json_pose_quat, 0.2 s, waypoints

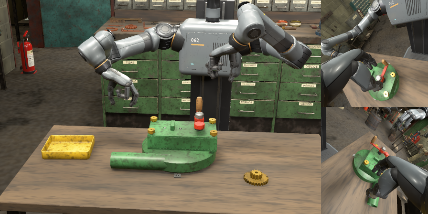R 589 -277 211, 1 0 -100, -9 100 0, 55, tips 17 12 124, 27 83 125, 6 83 124, -13 40 67. L 547 83 321, 0 -1 -100, 50 87 -1, 50, tips 17 -13 124, 26 -78 125, 6 -80 125, -13 -40 67. Base. Camera 1935 142 763, -91 -18 -38, -20 98 0
{"right": {"position": [0.589, -0.277, 0.211], "rotation": [0.002, -0.046, 0.999, -0.002], "gripper": 0.055, "thumb": [0.017, 0.012, 0.124], "index": [0.027, 0.083, 0.125], "middle": [0.006, 0.083, 0.124], "ring": [-0.013, 0.040, 0.067]}, "left": {"position": [0.547, 0.083, 0.321], "rotation": [0.002, -0.258, -0.966, 0.003], "gripper": 0.050, "thumb": [0.017, -0.013, 0.124], "index": [0.026, -0.078, 0.125], "middle": [0.006, -0.080, 0.125], "ring": [-0.013, -0.040, 0.067]}, "base": [0.000, 0.000, 0.000]}

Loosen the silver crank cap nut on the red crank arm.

{"right": {"position": [0.589, -0.277, 0.208], "rotation": [0.002, -0.060, 0.998, -0.001], "gripper": 0.052, "thumb": [0.017, 0.014, 0.124], "index": [0.027, 0.082, 0.125], "middle": [0.006, 0.081, 0.124], "ring": [-0.013, 0.041, 0.067]}, "left": {"position": [0.557, 0.051, 0.281], "rotation": [-0.002, -0.437, -0.899, 0.001], "gripper": 0.038, "thumb": [0.018, -0.028, 0.122], "index": [0.026, -0.072, 0.124], "middle": [0.006, -0.073, 0.123], "ring": [-0.013, -0.040, 0.065]}}
